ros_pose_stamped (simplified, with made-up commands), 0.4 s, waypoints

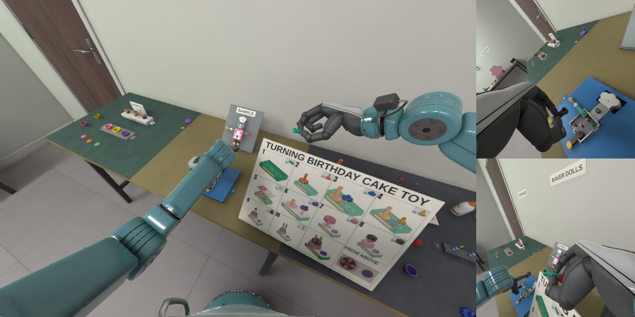R 476 -152 323, -3 77 -64, 100 3 0, 0, tips 18 35 106, 19 56 108, 7 43 69. L 531 135 61, 1 1 -100, -47 -88 -1, 0, tips 18 -35 106, 19 -56 108, 7 -44 69. Base. Head 0 48. Camera 139 0 604, 67 0 -74, 0 -100 0
right_pose: {position: {x: 0.4761, y: -0.1516, z: 0.3232}, orientation: {x: -0.630, y: -0.652, z: -0.294, w: 0.304}}
right_gripper: {position: 0.0000}
right_thumb: {thumb_x: 0.0180, thumb_y: 0.0352, thumb_z: 0.1061}
right_index: {index_x: 0.0186, index_y: 0.0557, index_z: 0.1078}
right_middle: {middle_x: 0.0066, middle_y: 0.0435, middle_z: 0.0691}
left_pose: {position: {x: 0.5311, y: 0.1354, z: 0.0610}, orientation: {x: -0.970, y: 0.244, z: -0.003, w: 0.004}}
left_gripper: {position: 0.0000}
left_thumb: {thumb_x: 0.0178, thumb_y: -0.0351, thumb_z: 0.1062}
left_index: {index_x: 0.0186, index_y: -0.0558, index_z: 0.1077}
left_middle: {middle_x: 0.0066, middle_y: -0.0436, middle_z: 0.0693}
base: {forward: 0.0000, left: 0.0000, turn_left: 0.000}
head: {pan: 0.000, tilt: 0.838}

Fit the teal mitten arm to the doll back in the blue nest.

right_pose: {position: {x: 0.4758, y: -0.1516, z: 0.3234}, orientation: {x: -0.630, y: -0.652, z: -0.294, w: 0.304}}
right_thumb: {thumb_x: 0.0180, thumb_y: 0.0367, thumb_z: 0.1055}
right_index: {index_x: 0.0186, index_y: 0.0540, index_z: 0.1069}
right_middle: {middle_x: 0.0065, middle_y: 0.0434, middle_z: 0.0695}
left_pose: {position: {x: 0.5165, y: 0.1321, z: 0.0309}, orientation: {x: -0.977, y: 0.196, z: 0.084, w: 0.023}}
left_gripper: {position: 0.0003}
left_thumb: {thumb_x: 0.0178, thumb_y: -0.0366, thumb_z: 0.1057}
left_index: {index_x: 0.0189, index_y: -0.0538, index_z: 0.1066}
left_middle: {middle_x: 0.0066, middle_y: -0.0435, middle_z: 0.0700}
base: {forward: -0.0001, left: -0.0002, turn_left: 0.000}
head: {pan: 0.001, tilt: 0.838}
